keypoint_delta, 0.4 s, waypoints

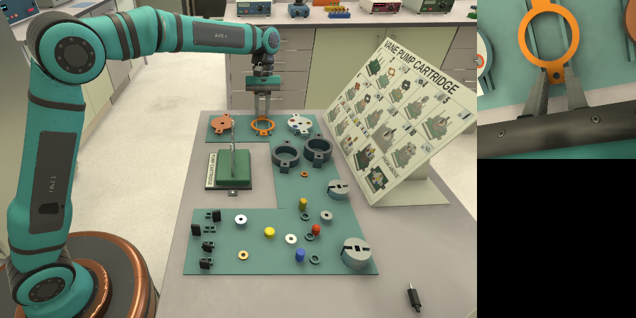R 73 476 835, -1 92 -39, -100 0 1, 22. Camera 496, -1 63 78, 100 1 0

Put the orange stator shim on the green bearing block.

R498470495491500501511501500
